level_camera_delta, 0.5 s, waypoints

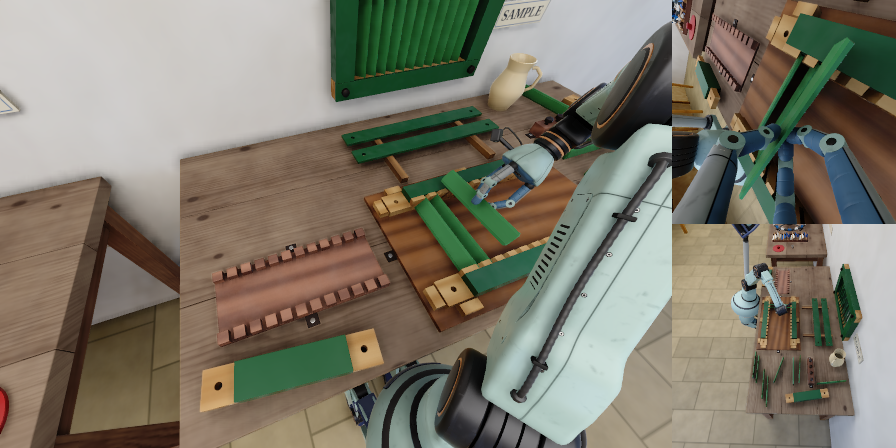R 333 438 379, -65 71 -28, 67 71 23, 4, tips 0 -12 146, 6 7 145, -7 7 144. Base. Head -20 54. Camera 520, 0 81 58, 100 0 0

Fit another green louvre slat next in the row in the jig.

R538514495497499506496t500512493i491489493m509491493 B500500500
